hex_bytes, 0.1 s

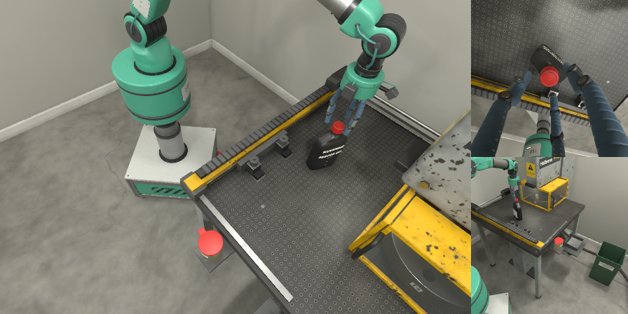R 367 634 598, 1 100 -1, 25 -1 -97, 69. Camera 878, 2 82 58, 100 -3 0

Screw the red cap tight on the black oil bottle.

7B178074C76788E800593
